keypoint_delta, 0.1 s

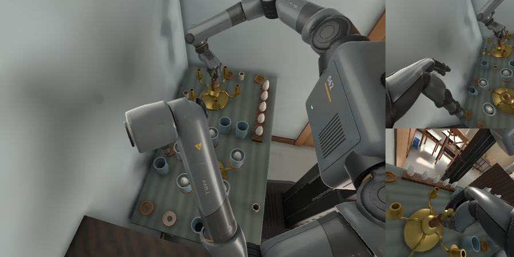R 38 816 806, -1 100 0, 67 1 -74, 19, tips 18 28 123, 25 65 125, 6 61 124, -14 43 56. L -141 494 284, 0 100 1, 55 1 -83, 96, tips 17 13 122, 29 -106 123, 6 -107 125, -13 -40 67. Base. Camera 1018, -7 86 51, 100 8 0

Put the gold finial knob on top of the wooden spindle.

R500500500510499489490499511t502514497i499491498m500494497r500500500 L500500500t500500500r500500500 B500500500
